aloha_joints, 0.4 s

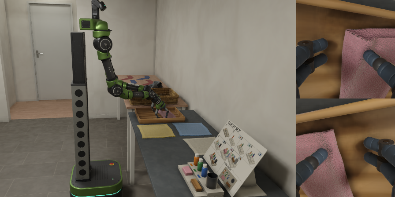R joints -18 9 73 -31 -36 -138, 605 -91 836, 21 0 -98, -97 10 -21, 50, tips 0 -34 145, 12 33 146, -12 33 146. L joints -16 8 74 -29 -35 -142, 606 107 837, 21 0 -98, 97 8 21, 49, tips 0 34 145, 12 -32 147, -12 -33 146. Torso joints 748. Base. Camera 68 -2196 1632, 18 94 -28, 98 -18 3
[-0.287, 0.141, 1.295, -0.502, -0.612, -2.475, 0.39, 0.000, 0.034, 0.145, 0.012, -0.032, 0.147, -0.012, -0.033, 0.146, -0.322, 0.156, 1.273, -0.547, -0.630, -2.403, 0.39, 0.000, -0.034, 0.145, 0.012, 0.033, 0.146, -0.012, 0.033, 0.146, 0.748, 0.000, 0.000, 0.000]

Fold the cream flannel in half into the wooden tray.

[-0.295, 0.104, 1.385, -0.431, -0.711, -2.545, 0.39, 0.000, 0.034, 0.145, 0.012, -0.033, 0.147, -0.012, -0.033, 0.146, -0.329, 0.114, 1.366, -0.471, -0.715, -2.475, 0.40, 0.000, -0.034, 0.145, 0.012, 0.033, 0.146, -0.012, 0.033, 0.146, 0.748, 0.000, 0.000, 0.000]
